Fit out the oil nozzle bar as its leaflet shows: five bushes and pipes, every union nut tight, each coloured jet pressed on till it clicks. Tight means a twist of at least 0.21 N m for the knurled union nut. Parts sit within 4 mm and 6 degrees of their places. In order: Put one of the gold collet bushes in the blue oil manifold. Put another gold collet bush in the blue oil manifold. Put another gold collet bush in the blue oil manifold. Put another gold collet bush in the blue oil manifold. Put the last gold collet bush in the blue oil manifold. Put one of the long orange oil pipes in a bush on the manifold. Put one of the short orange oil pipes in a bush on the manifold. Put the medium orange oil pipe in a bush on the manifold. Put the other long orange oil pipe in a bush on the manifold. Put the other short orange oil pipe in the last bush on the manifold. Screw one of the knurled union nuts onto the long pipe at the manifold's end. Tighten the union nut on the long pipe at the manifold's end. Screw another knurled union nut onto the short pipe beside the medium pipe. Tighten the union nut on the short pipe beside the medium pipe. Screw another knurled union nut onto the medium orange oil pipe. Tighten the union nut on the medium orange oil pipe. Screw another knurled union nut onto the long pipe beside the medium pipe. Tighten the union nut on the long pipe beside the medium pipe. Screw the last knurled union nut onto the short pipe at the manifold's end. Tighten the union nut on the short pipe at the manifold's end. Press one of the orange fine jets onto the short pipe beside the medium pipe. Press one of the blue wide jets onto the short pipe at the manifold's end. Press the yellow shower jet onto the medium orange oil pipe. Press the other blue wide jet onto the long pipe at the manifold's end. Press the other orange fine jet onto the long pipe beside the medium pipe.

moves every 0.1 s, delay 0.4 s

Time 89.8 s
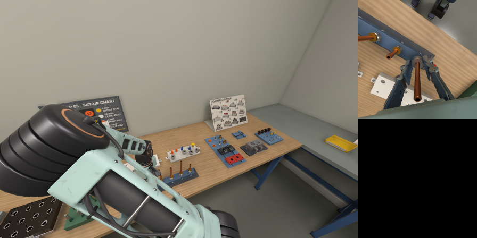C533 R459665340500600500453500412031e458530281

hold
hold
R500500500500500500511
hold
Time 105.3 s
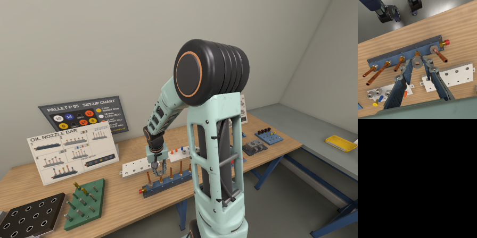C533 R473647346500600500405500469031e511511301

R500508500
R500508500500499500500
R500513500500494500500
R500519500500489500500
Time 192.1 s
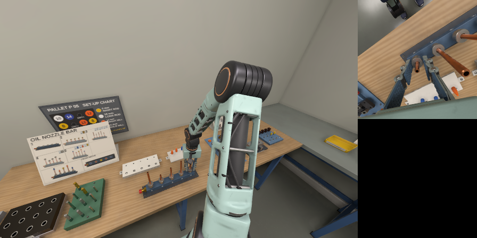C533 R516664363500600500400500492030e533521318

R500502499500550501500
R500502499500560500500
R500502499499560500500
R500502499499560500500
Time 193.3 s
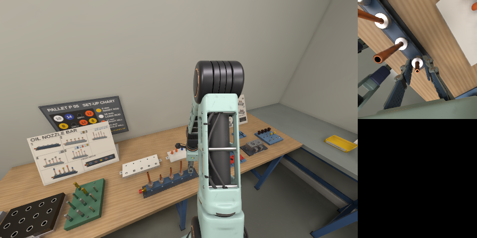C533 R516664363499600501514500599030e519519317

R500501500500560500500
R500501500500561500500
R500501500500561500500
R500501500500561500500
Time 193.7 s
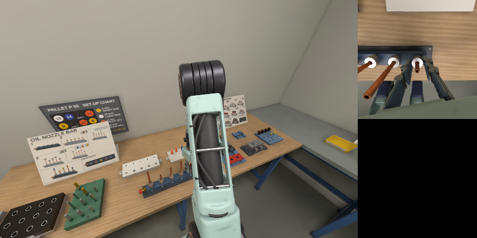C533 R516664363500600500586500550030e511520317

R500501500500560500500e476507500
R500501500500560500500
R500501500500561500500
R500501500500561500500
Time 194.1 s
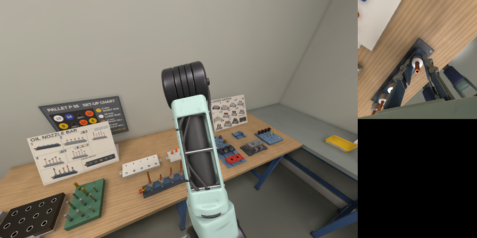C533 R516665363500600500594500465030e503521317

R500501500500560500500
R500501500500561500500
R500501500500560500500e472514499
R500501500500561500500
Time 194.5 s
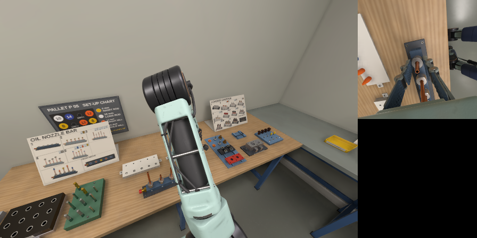C533 R516665363500600500531500405030e493524317

R500501500499561499500
R501501500499561500500
R501501499500561500500
R500500499500560500500
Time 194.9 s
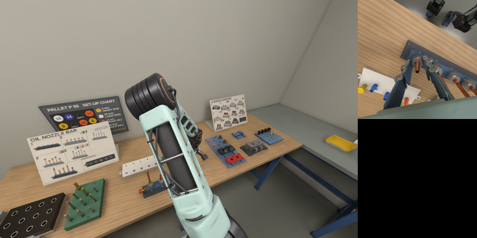C533 R516665363499600500446500416030e483528316

R500500499500556500500
R500500499500535500500
R500500500500514500500
hold
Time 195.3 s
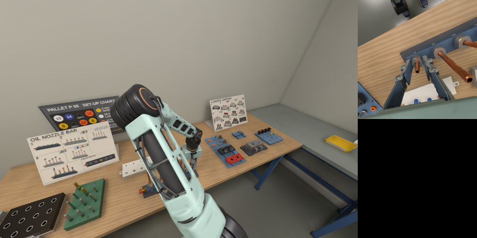C533 R517665363500600500400500490030e473534316

hold
R500500499499500500512
hold
hold
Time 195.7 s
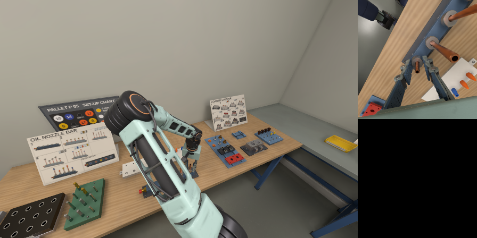C533 R517665363500600500405500532030e468538316

R500500501
R500500501501496500500
R500500500501477500500e505495500
R500500500500456500500
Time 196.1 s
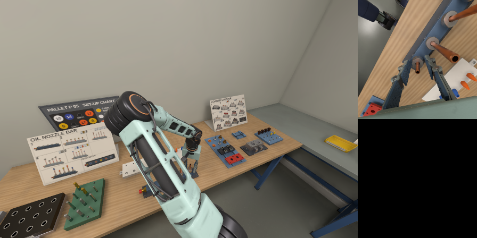C533 R517665363500600500405500532042e468539316

R500500500500445500500
R499500500500443500500
R499499500500443500500
R500499500500444500500
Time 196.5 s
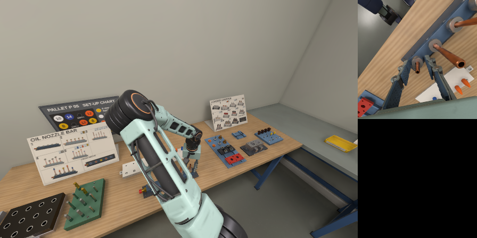C533 R517665363500600500400500510042e469538316

R500500500500444500500
R500500500500444500500
R500500500500444500500e520491500
R500500500500444500500
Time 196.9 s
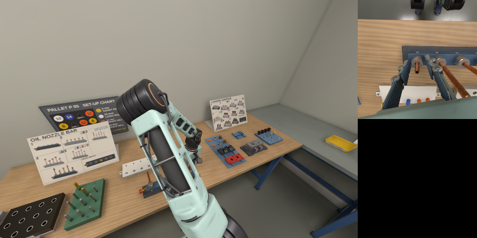C533 R516665363500600500428500431042e478531316

R500500500500444500500
R500499500500443500500
R500500500500444500500
R500500500500444500500
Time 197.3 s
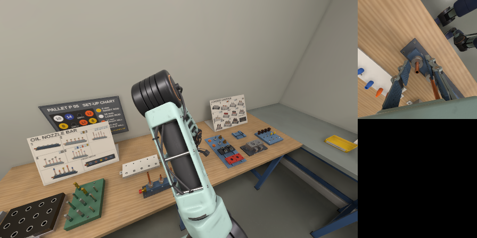C533 R516665363500600500503500400042e487526317

R500500500500443500500
R500499500500443500500
R500500499500443500500
R500500500500444500500
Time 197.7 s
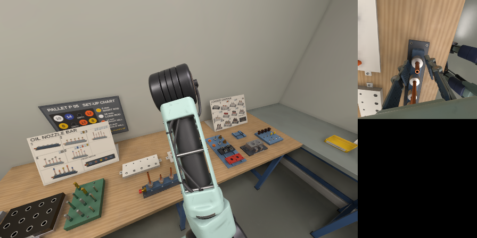C533 R516665363500600500577500436042e496523317

R500500500500445500500e515498502
R500500500500444500500
R500500500500444500500
R501500500500445500500
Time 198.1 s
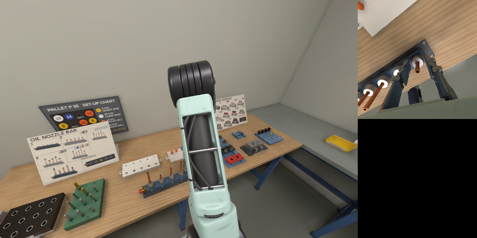C533 R516664363500600501599500516042e505520317

R500500500500444500500
R500500500500444500500
R500500501500443500500
R500500500500444500500
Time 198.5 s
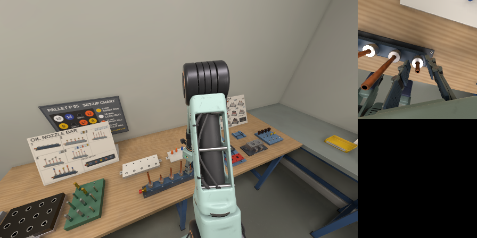C533 R516665363500600500553500585042e513520317

R500500500500445500500
R500500500500444500500
R500500500500445500500e515502500
R500500500500444500500
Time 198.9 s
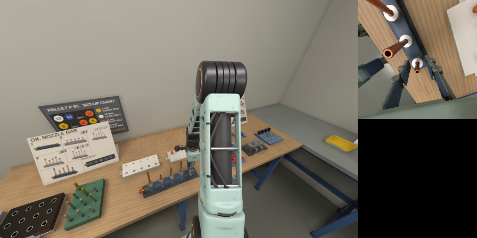C533 R516665363500600500472500596042e521519318

R500500499500444500500
R500500500500448500500e524504501
R500500500500467500500
hold
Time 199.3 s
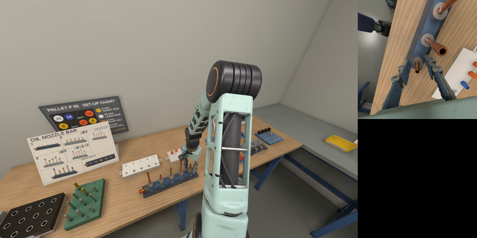C533 R516664363500600500409500543042e528520318

hold
hold
R500501500500500501460
R500500500500500501460
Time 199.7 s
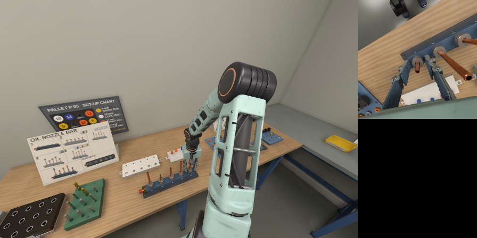C533 R516664363500600500401500483042e536522318

R500500500500500500460
hold
hold
hold
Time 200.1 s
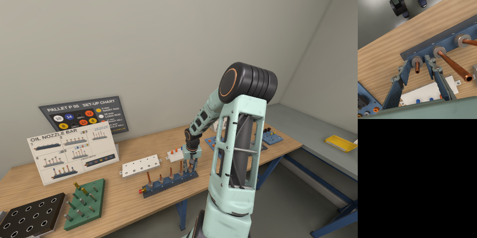C533 R516665363499600500401499483042e537522318

hold
R500500500500501500467
hold
R500500500500500500500
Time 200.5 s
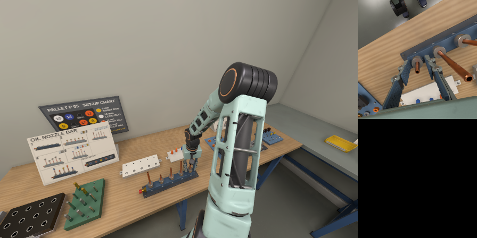C533 R516665363499600500401499483038e537522318

R500500500500504500500
R500500500500524500500
R500500500500547500500
R500500500500557500500
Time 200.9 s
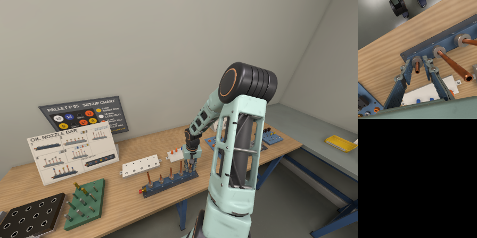C533 R516665363499600500401499484030e537522318

R500500500500559500500
R500500500500559500500
R500500500500559500500
R500500500500560500500
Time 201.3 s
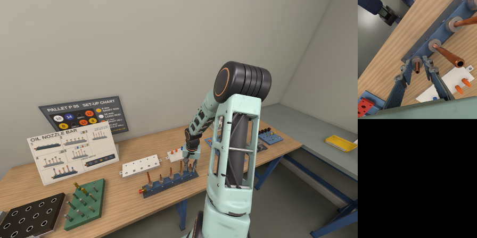C533 R516665363499600500405499530030e533521318

R500500500500559500500
R500500500500559500500
R500500500500559500500
R500500500500559500500
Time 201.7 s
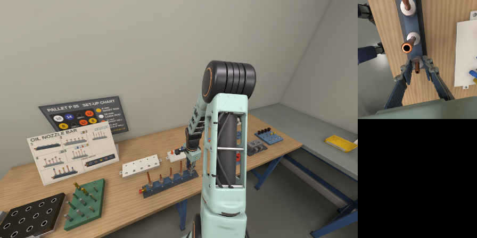C533 R516665363499600500463500593030e525520318

R500500500500560500500
R500500500500559500500e478502499
R500500499500559500500
R500500499500560500500
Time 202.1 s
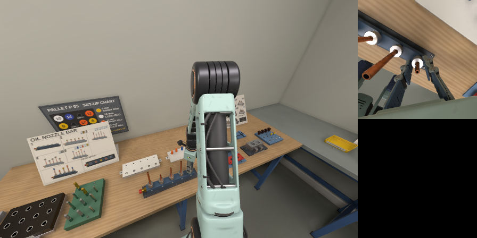C533 R516665363499600501549500587030e518519318

R500500499499559501500
R500500499499559501500
R500500499500559500500
R500500499500560500500
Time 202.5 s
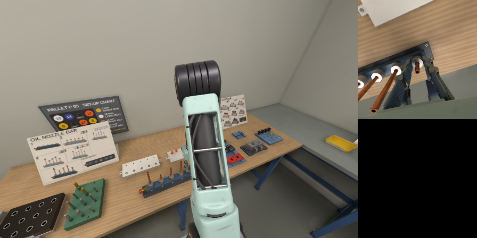C533 R516665363500600501599500517030e509520317

R500500499500559500500
R500500499500559500500e474508499
R500500500500559500500
R500500500499559500500
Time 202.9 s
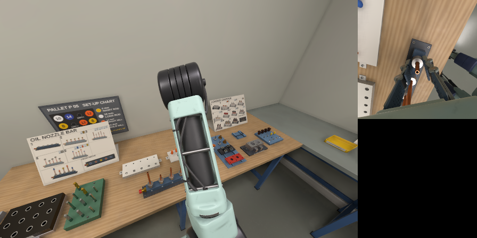C533 R516665363500600500574500433030e501522317

R500500500499559500500
R500500500499559500500
R500500500500559499500
R500500500500559499500
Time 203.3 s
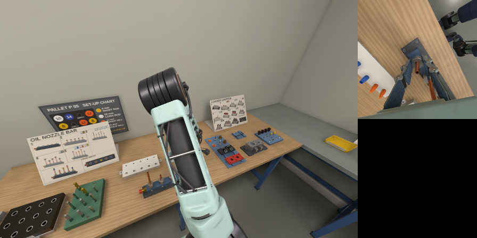C533 R517665363499600500495500400030e491525317

R500500500500560500500
R500500500500560500500
R500500500500555500500e477518499
R500500500500534500500
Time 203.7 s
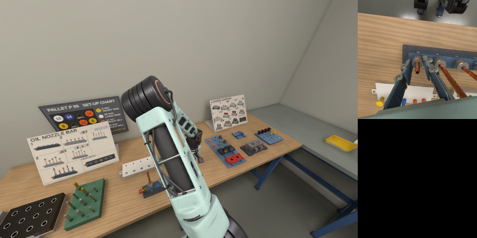C533 R516665363500600500420500441030e481530317

R500500500500513500500
hold
hold
R500500500500500500512
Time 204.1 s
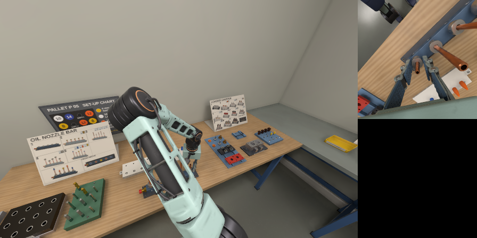C533 R517665363500600500402500519030e471536316

hold
hold
hold
R500500500499495500500
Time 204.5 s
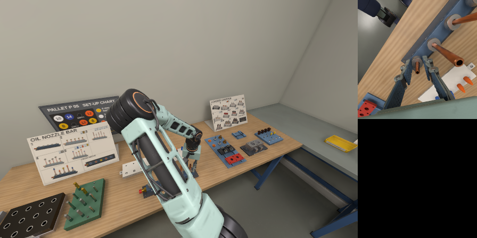C533 R517665363500600500403500524030e470537316

R500500500500475500500
R500500500500453500500
R501500499500443500500
R500500500500441500500
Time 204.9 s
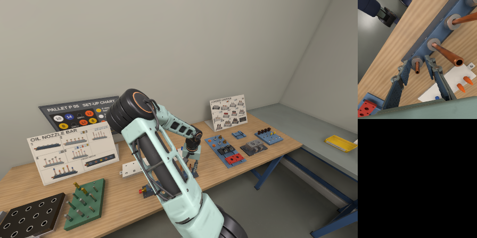C533 R517665363500600500403500523042e470537316

R500500500500440500500
R500500500501441500500
R500500500501441500500
R500499500500440500500
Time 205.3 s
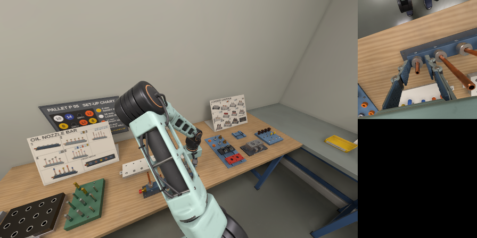C533 R517665363500600500410500456042e476533317

R500499500500440500500
R500500500500441500500
R500500500500441500500e518494501
R500500501500441500500
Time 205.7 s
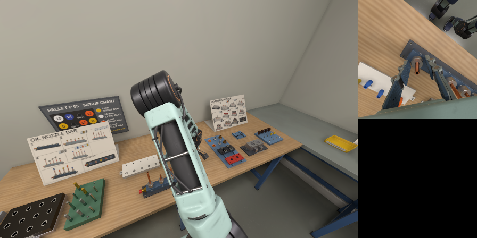C533 R516665363500600500479500402042e487527317

R500500500500440500500
R501500500500441500500
R500500500500441500500
R499500500500441500500
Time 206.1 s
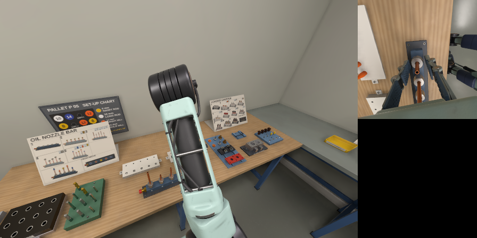C533 R516665363500600500562500422042e496523317

R500499500500441500500
R500500500500441500500
R500500500500441500500
R500500500500440500500
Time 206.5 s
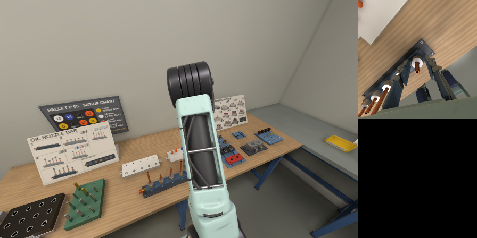C533 R516665363500600500600500500042e505521318

R500500500500441500500
R500500500500441500500
R500500500500441500500
R500500500500441500500
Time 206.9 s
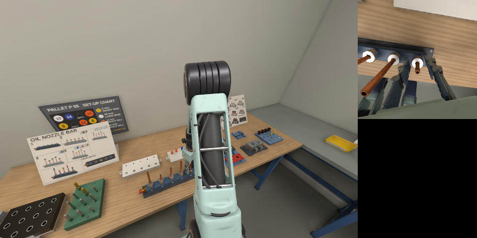C533 R516665363500600500563500578042e513520318

R500500500500441500500e516501500
R500500500500441500500
R500500500500440500500
R500500500500440500500
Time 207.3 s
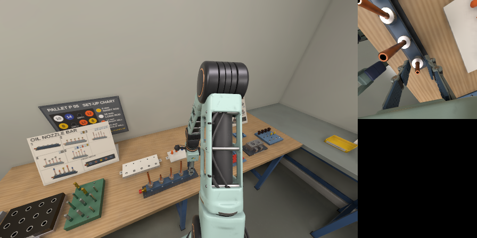C533 R516665363500600500478500598042e522520318

R500500499500441500500
R500500500500445500500
R501500500500466500500
R500501500500488501500
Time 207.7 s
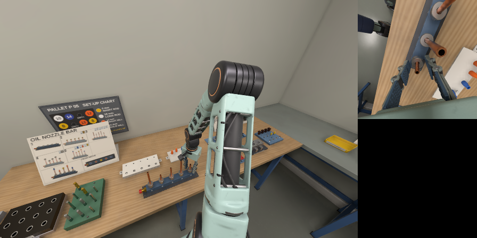C533 R516665363500600500410500544042e529520318

hold
R500500500500500500500
hold
R500500500500501500460
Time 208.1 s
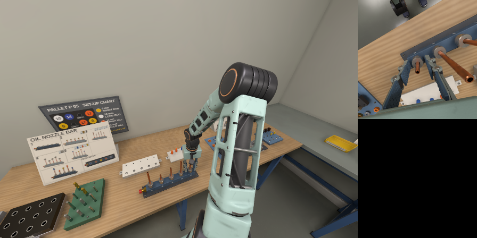C533 R516665363500600500402500482042e537522318

R500500500500501500460
R500500500500500500460
R500500500500500500466
R500500500
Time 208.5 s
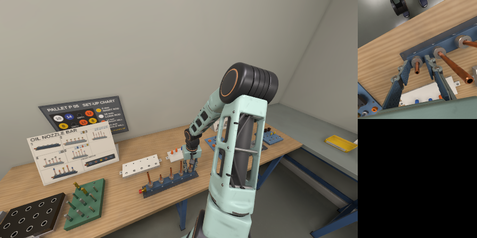C533 R516665363499600500402499481042e537522318

hold
R500500500500504500500
R500500500500524500500
R500500500500547500500
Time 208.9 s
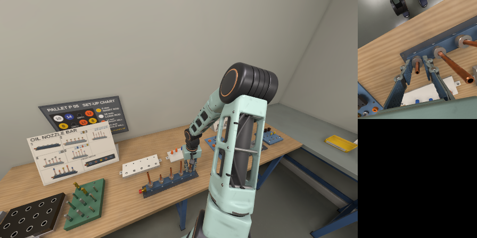C533 R516665363500600500402500481031e537522318

R500500500500557500500
R500500500500559500500
R500500500500559500500
R500500500500559500500
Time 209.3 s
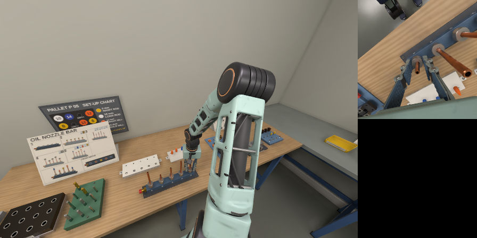C533 R516665363500600500400500506031e536522318

R500500500500560500500
R500500500500559500500
R500500500500559500500
R500500500500559500500
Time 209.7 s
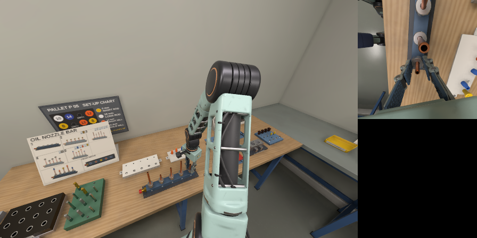C533 R516665363500600500442500582031e528520318

R500500500500559500500
R500500500500558500500
R500500500500559500500
R500500500500560500500
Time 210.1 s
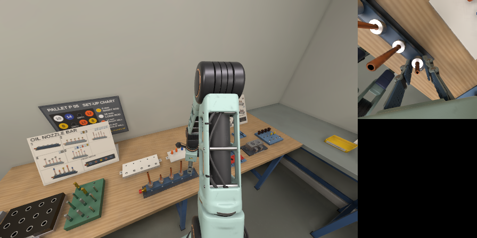C533 R516665363499600500528500596031e520520318

R500500500500559500500
R500500500500559500500e477503500
R500500500500558500500
R500500500500559501500
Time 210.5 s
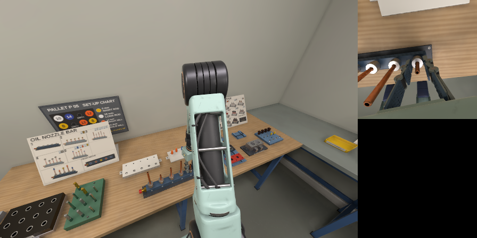C533 R516665363500600501592500539031e512520318

R500500499500559501500
R500500499500560500500
R500500499500558500500
R500500499500560500500
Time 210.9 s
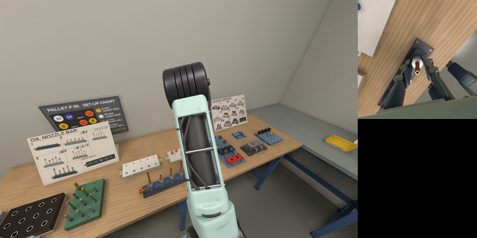C533 R516666363500600500589500454031e503521318

R500500500500559500500
R500500500500559500500e474512498
R500500500500559500500
R500500500499559500500
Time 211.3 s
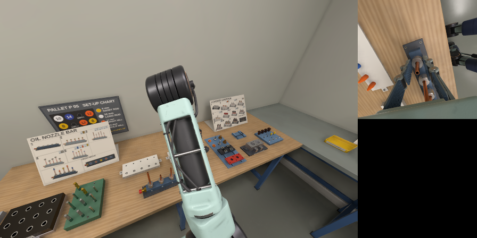C533 R516666363500600500519500402031e494524317

R500500500499560500500
R500500500499559500500
R500500499500560499500
R500500500500556500500
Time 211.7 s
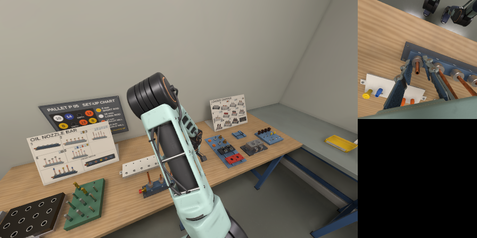C533 R517665363500600500436500424031e484528317

R500500499500537499500
hold
hold
R500501500500501500500
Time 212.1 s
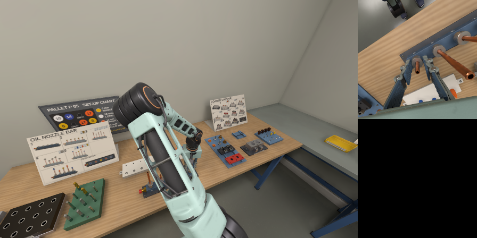C533 R517665363499600500400499510031e473535317

hold
hold
R500501500500501500514
hold
hold
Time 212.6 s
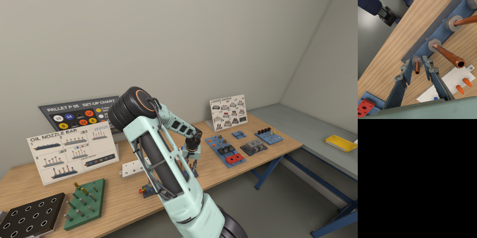C533 R517665363500600500402500521030e472536316

hold
R501498501
R502492509
R503486519500497500500
R502484524500483500500
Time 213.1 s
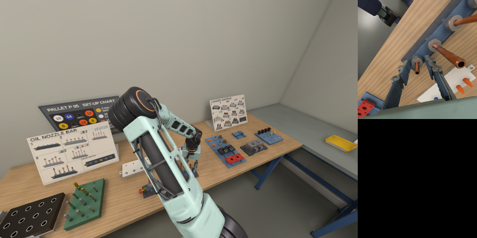C533 R516665363500600500402500521044e471536316

R498485526500467500500e509497505
R491489526500454500500e510496505
R485494525500447500500e511496505
R482497524500445500500e511496506
